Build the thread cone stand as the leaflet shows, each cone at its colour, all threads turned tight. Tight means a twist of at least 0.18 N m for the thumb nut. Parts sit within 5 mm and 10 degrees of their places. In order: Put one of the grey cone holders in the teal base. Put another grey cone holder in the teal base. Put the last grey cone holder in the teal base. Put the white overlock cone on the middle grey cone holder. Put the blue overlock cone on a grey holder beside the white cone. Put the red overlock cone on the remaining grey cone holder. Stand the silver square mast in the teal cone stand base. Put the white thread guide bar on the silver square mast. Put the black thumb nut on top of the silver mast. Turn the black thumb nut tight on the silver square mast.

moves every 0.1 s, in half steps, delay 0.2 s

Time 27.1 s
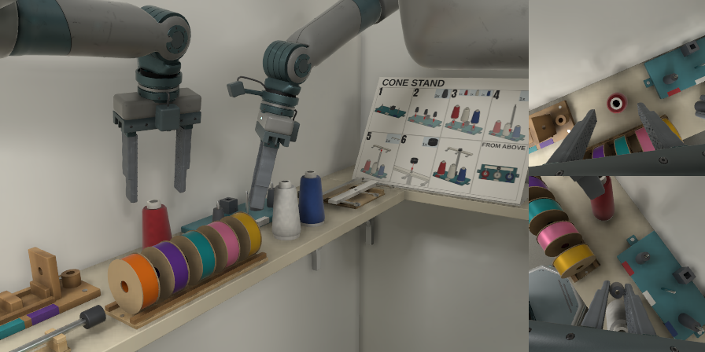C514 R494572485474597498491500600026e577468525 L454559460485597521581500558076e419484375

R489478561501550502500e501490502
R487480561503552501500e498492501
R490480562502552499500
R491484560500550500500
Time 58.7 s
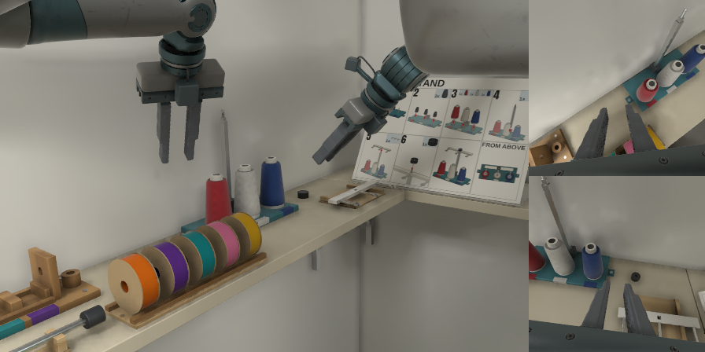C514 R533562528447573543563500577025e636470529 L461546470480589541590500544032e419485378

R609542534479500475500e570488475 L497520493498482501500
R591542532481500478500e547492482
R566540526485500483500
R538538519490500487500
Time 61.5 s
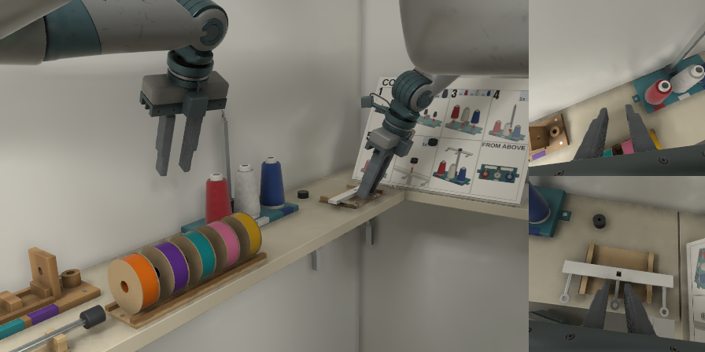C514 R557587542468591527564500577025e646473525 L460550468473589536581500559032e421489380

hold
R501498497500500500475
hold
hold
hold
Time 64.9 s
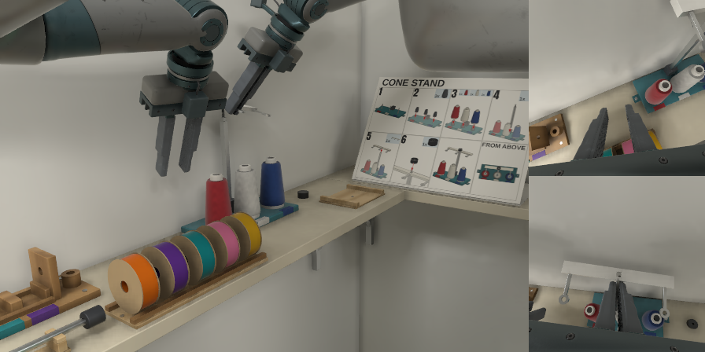C514 R483531515442577525560521577005e598457531 L460550467473589536581500559032e421489380

hold
R504498498
R504498500
hold
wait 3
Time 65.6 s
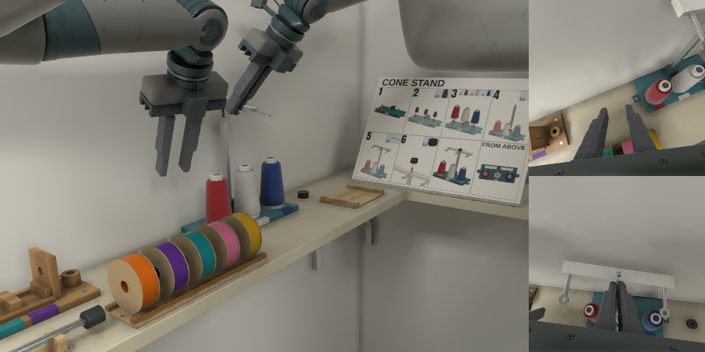C514 R483531515442577525560521577005e598458531 L460550467473589536581500559032e421489380

R503504496
R503510496e496502500
R503516496
R505518497
R508516498
R511516499
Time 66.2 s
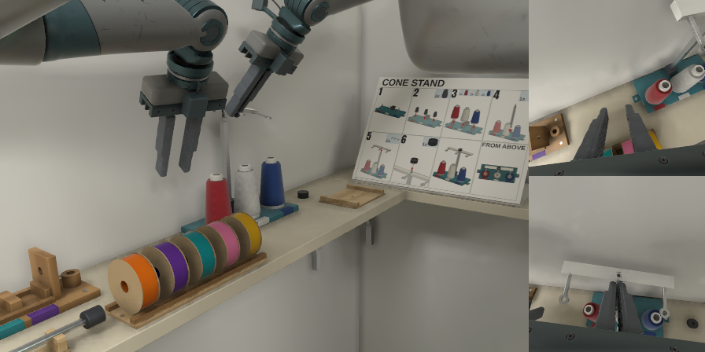C514 R483533515442577525560521577005e598458531 L460550467473589536581500559032e421489380

R509514500
R506514499
R504510498
R501508497
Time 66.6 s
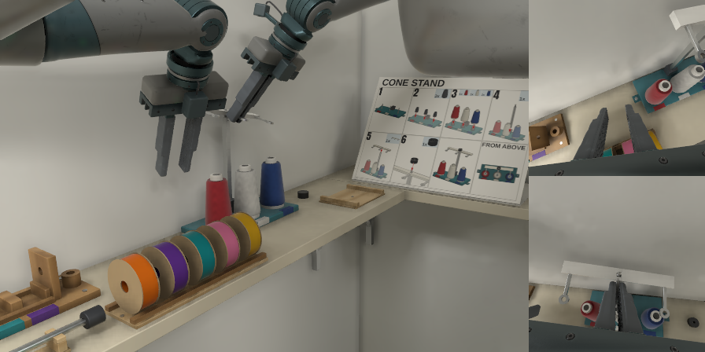C514 R484536515442577525560521577005e598460531 L460550467473589536581500559032e421489380

R501502497500500491500
R501498497502500481500
R499496498501500471500
R497496499503500465500
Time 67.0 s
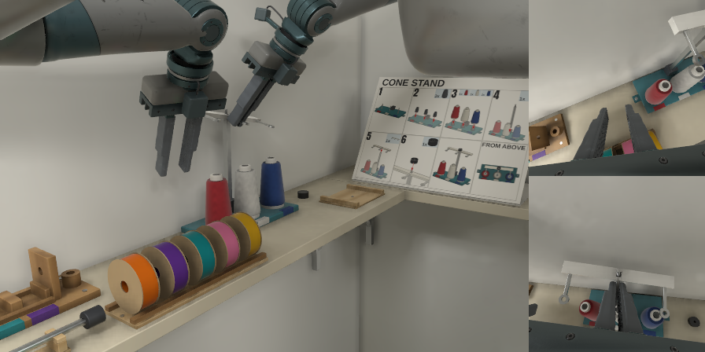C514 R484538515442578525561521577005e598461531 L460550467473589536581500559032e421489380

R496496497502500463500
R496496495503500465500e422454480
R496498495503500474500
R496500497502500481500
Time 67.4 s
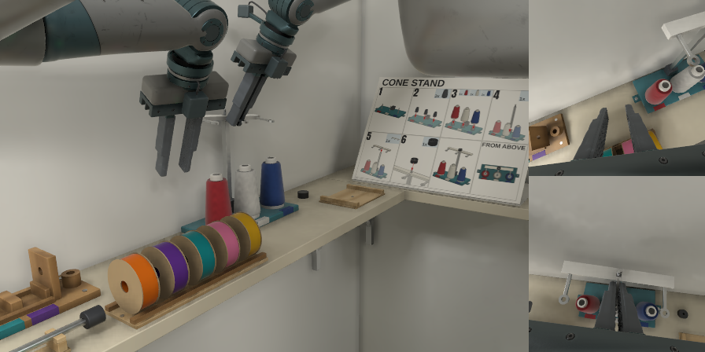C514 R484538515456586526563510577005e589454529 L460550467473589536581500559032e421489380

hold
hold
hold
hold
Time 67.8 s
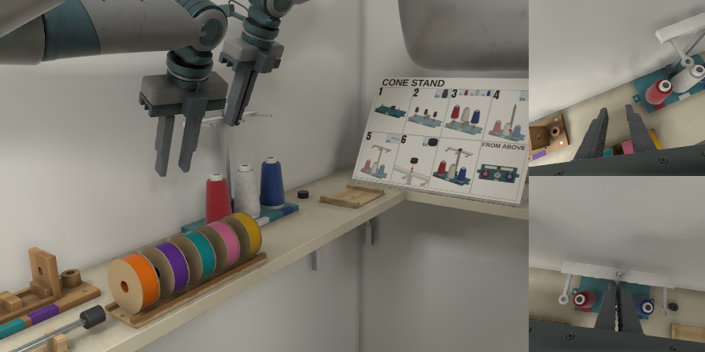C514 R483538515467591527564501577005e580449527 L460550467473589536581500559032e421489380

R502500499500500500520
hold
hold
hold
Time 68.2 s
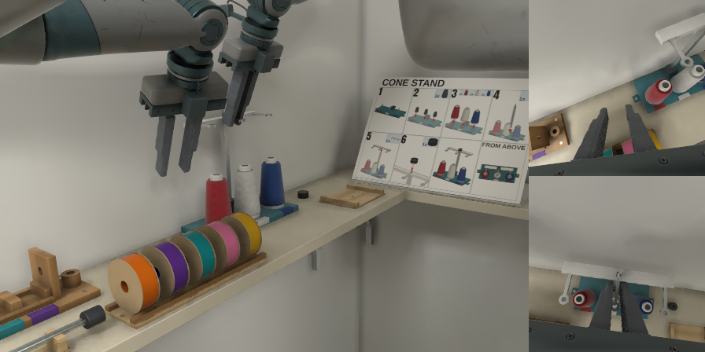C514 R483538515467591527564500577024e580449527 L460550467473589536581500559032e421489380

R505496496
R517480485
R534466473
R565464456503500501500e540476510
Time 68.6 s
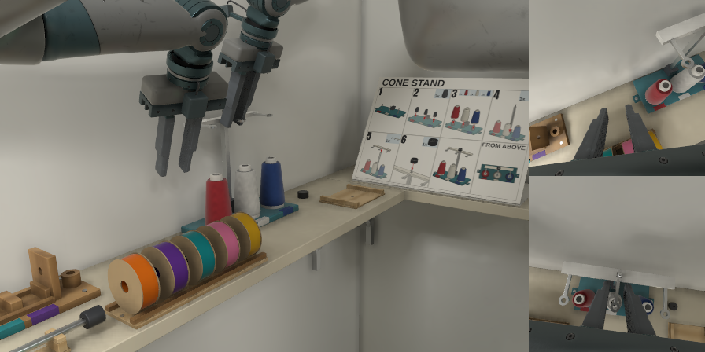C514 R483538515467591527564500577025e580449527 L460550467473589536581500559032e421489380

R594474446503500501519e554480512
R613500459504500503500e580496519
R620526487502500504500e596518521
R606550527502500504500e600536519
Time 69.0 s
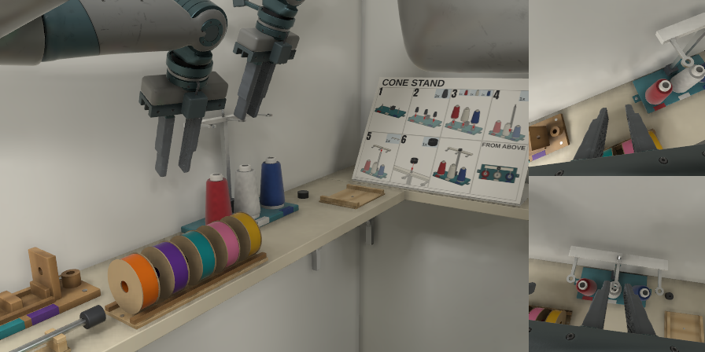C514 R493533509467590528564500577039e585446528 L460550467473589536581500559032e421489380

R588568560502500504500e601546516
R569580584
R555584598504500503500
R549586603
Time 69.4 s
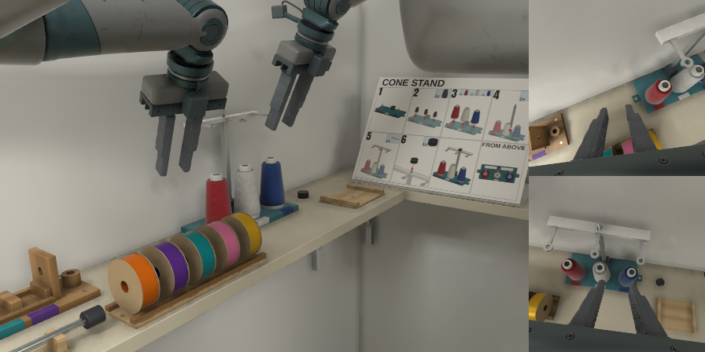C514 R509541513465589529564500577044e600450531 L460550467473589536581500559032e421489380

R545584605504500503500
R545584605504500503500e555544498
R545584603504500505500e549544496
R542582597e536540496 L501498497
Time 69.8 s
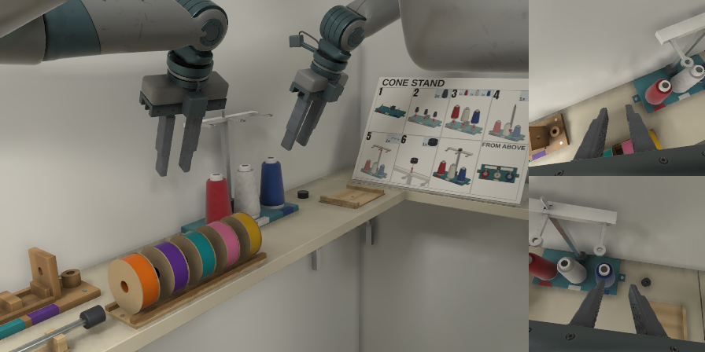C514 R516554529464588530564500577044e613458532 L460550467473589536581500559032e421489380

R535578587e522540496
R526570574504500503500e512534497
R519562558
R510552540
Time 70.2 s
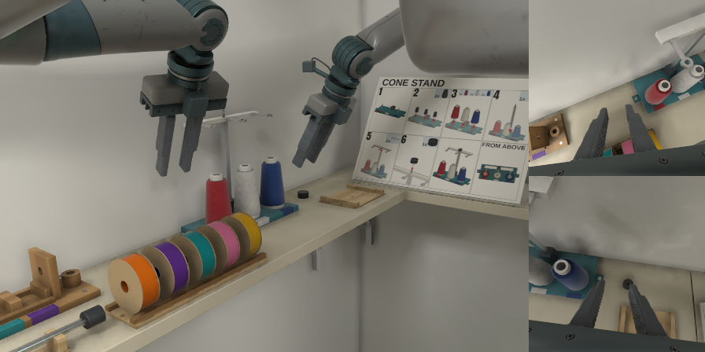C514 R522568544462587531563500577044e620464531 L460550467473589536581500559032e421489380

R503542525
R499526512
hold
hold
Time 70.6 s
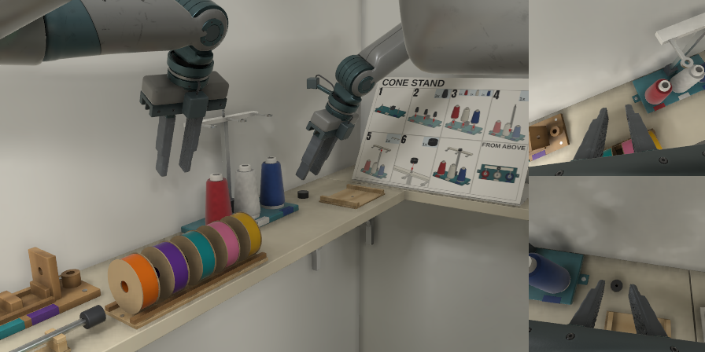C514 R524577551462587531563500577044e620470531 L460550467473589536581500559032e421489380

hold
hold
R492524506
R484548512
R478566515
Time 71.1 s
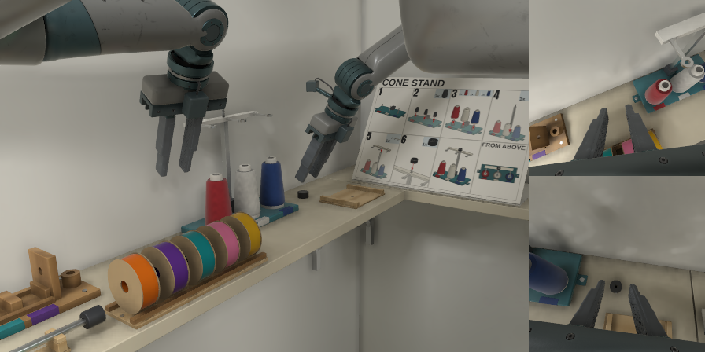C514 R523577552461587532563500577044e620470531 L460550467473589536581500559032e421489380

R480562514
R486544509
R495522503501500502500
hold
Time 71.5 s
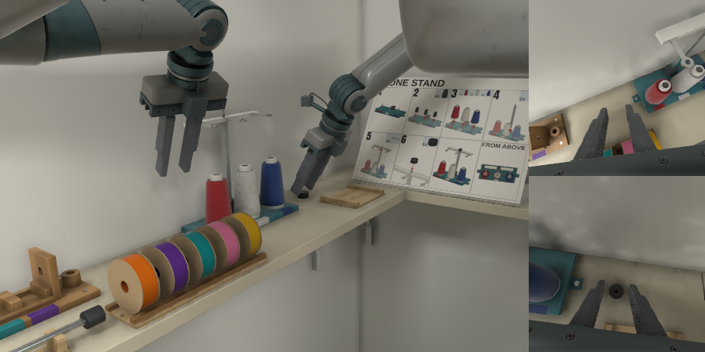C514 R520587554462587532563500577044e615476530 L460550467473589536581500559032e421489380

hold
hold
hold
hold
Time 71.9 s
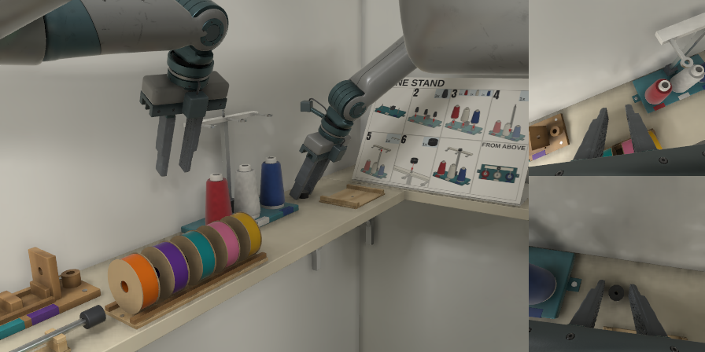C514 R520589555461586532563500577044e614478530 L460550467473589536581500559032e421489380

hold
R499498498
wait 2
R499498498500500500460
R499498498500500500460
R499498498500500500464
hold
R501482497e493486503 L508498507504498503500
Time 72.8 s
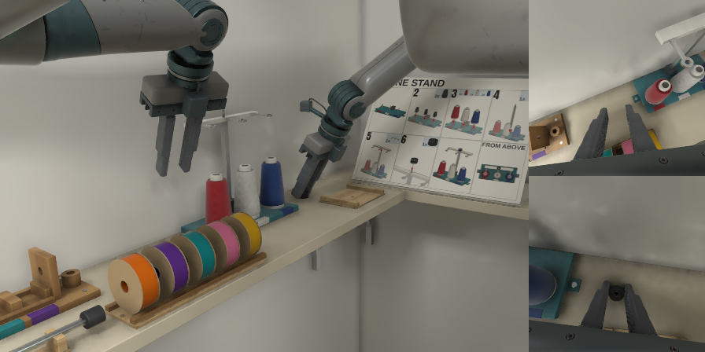C514 R520589555461587532563500577027e614478530 L460550467473589536581500559032e421489380

R501456497e501468506 L523500525511496508500
R501420497e509444509 L542500546519492517500
R502390499e516426510 L558500565527490525500
R502370499e522414509 L569498580532488529500
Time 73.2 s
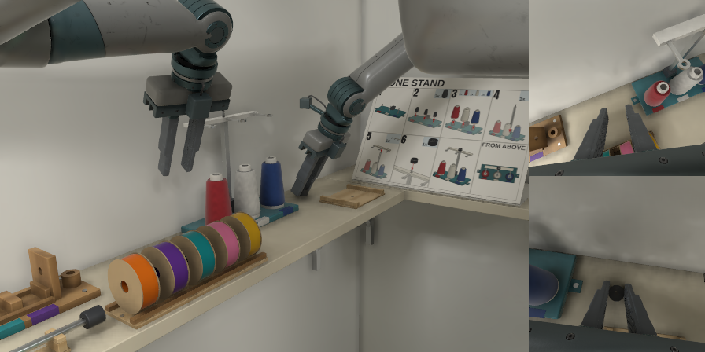C514 R519585554461586532564500577027e614477530 L462551469471588538580501560032e422490381

R501360497e523410507 L574498585535486532500e585554617
R497356495e521410503 L576498586535484532500e594552617
R490356489e513412500 L576496586538486533500e603548613
R477360480e500418500 L575496584538486533500e609546608
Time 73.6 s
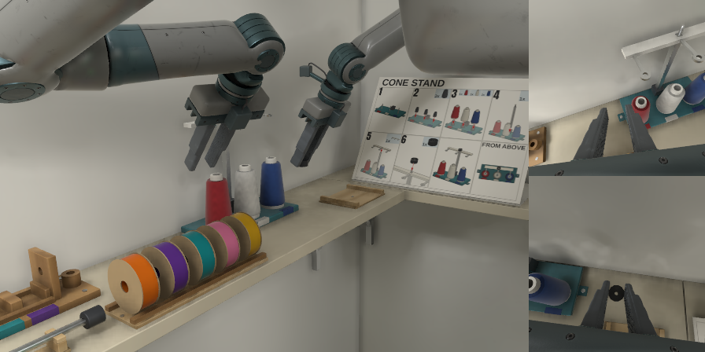C514 R520566555461586532563500577027e618465531 L472551482456575549576503565032e431497396

R461368465e481426498 L575496582538486533500e614544601
R443380450e459434497 L570494582535486532500e617538593
R426396438e435444498 L563494581535486532500e617532584
R410414428e416454496 L545494576532488529500e603524568
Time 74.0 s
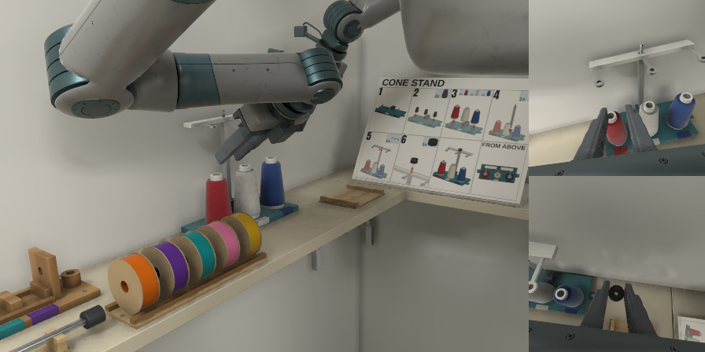C514 R516545552461586532564500577027e620451531 L483551495439555557570502572032e448505414

R400432419e399464493 L518496571527490525500e577512550
R395446415e391468490 L488498563519494517500
R393452411 L463502557
R396458412 L447504552
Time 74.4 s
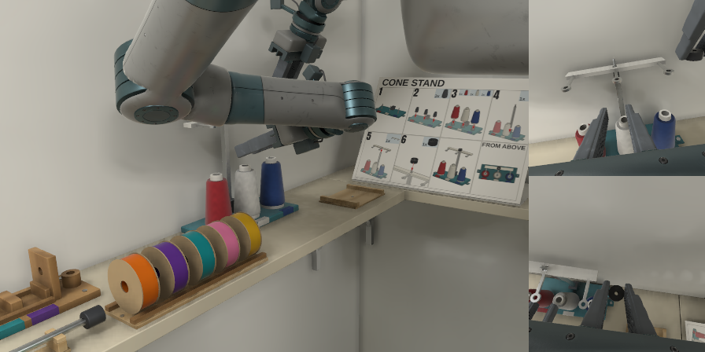C514 R503532541461587532564500577027e609443531 L490550508428535560564501577032e465509426

R403464418 L442504550503500501500
R412474427e400488477 L446504544e487486500
R425484436 L454504538
R443498450 L466502525
